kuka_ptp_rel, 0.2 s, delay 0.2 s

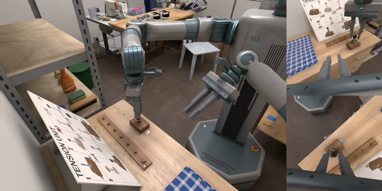R joints 95 51 -90 94 -86 94 -75, 636 -348 90, 0 0 -100, 88 48 0, 32. L joints 73 7 -71 123 -146 97 66, 571 -147 145, 65 -41 -64, -53 -85 0, 24. Torso joints 635. Base. Camera 1024 -2 600, -60 -49 -63, -60 80 -4

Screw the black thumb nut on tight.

R: PTP_REL {A1 -0.20, A2 0.10, A3 0.32, A4 0.20, A5 -0.16, A6 0.02, A7 -22.36}
